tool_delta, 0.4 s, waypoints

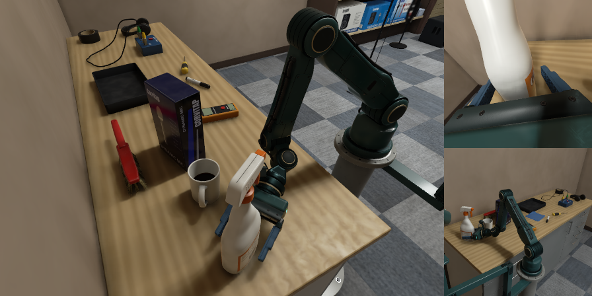R 28 507 257, -52 28 -81, -84 0 54, 93. Camera 555, -1 68 74, 100 2 0

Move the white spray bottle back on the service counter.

R507500432500492500517
